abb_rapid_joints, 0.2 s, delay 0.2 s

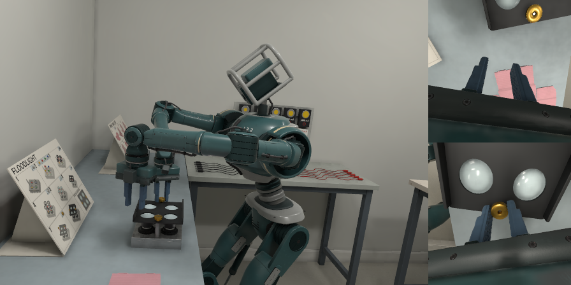R joints 102 12 -106 96 -79 75 -12, 418 11 110, -1 1 -100, 100 5 -1, 25. L joints 103 32 -102 76 -78 88 -90, 550 187 171, -1 -2 -100, -74 67 -1, 36. Torso joints 354. Base. Camera 752 1159 574, -41 -89 -20, -91 40 9
T_ROB_R: MoveAbsJ [101.8,12.4,-105.6,95.8,-79.0,75.4,-12.5], vmax, fine, tool0;
T_ROB_R: g_MoveTo 24.9;
T_ROB_L: MoveAbsJ [102.7,32.4,-101.7,76.2,-77.6,87.6,-89.9], vmax, fine, tool0;
T_ROB_L: g_MoveTo 36.3;
Set_torso [354.2];
Set_base [0.0,0.0,0.0];

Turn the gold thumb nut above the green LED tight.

T_ROB_R: MoveAbsJ [104.9,11.5,-109.1,95.8,-76.0,72.5,36.9], vmax, fine, tool0;
T_ROB_R: g_MoveTo 21.5;
T_ROB_L: MoveAbsJ [102.8,32.3,-101.6,76.2,-77.5,87.7,-89.9], vmax, fine, tool0;
Set_torso [353.0];
Set_base [-0.1,-0.1,0.0];
